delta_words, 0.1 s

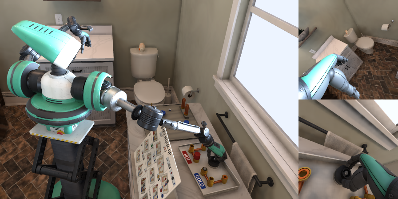R 414 1018 943, 2 100 3, 99 -2 -17, 41, tips 15 19 124, 24 75 125, 6 75 125, -10 41 65, -22 39 60. L -394 646 1535, 0 100 0, -22 0 -97, 96, tips 15 12 123, 21 -106 124, 4 -106 125, -13 -107 122, -28 -104 102. Base. Camera 1884, 3 56 83, 100 -4 0

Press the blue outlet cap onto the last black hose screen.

R left 5 up 19 away 22 tipaway 0 open 4t500498500i500503500m500502500r500499501l500500500 L right 0 B500500500
